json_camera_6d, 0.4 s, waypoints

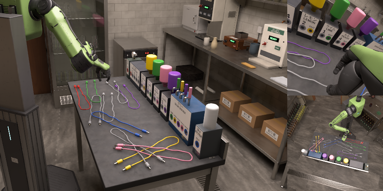R -245 -99 1731, -4 90 43, 100 5 -1, 17, tips 16 25 124, 15 69 125, 6 43 75, -10 40 66. Base. Camera 845, 4 -90 -42
{"arm": {"position": [-0.245, -0.099, 1.731], "rotation": [0.027, -0.429, 0.903, 0.999, 0.047, -0.008], "gripper": 0.017, "thumb": [0.016, 0.025, 0.124], "index": [0.015, 0.069, 0.125], "middle": [0.006, 0.043, 0.075], "ring": [-0.010, 0.040, 0.066]}, "base": [0.000, 0.000, 0.000]}

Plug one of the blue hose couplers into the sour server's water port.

{"arm": {"position": [-0.245, -0.099, 1.732], "rotation": [0.027, -0.429, 0.903, 0.999, 0.047, -0.007], "gripper": 0.017, "thumb": [0.015, 0.025, 0.124], "index": [0.015, 0.070, 0.125], "middle": [0.007, 0.043, 0.074], "ring": [-0.009, 0.040, 0.066]}, "base": [-0.108, 0.001, -0.020]}
